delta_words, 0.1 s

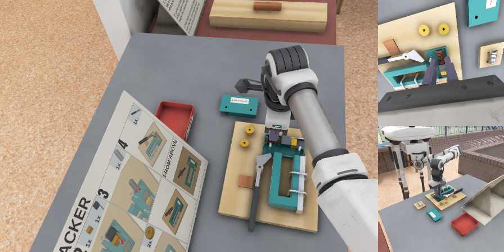R 121 674 419, -1 100 0, 24 0 97, 19. Base. Camera 741, -11 83 55, 99 13 0

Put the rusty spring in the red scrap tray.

R right 1 down 3 near 1
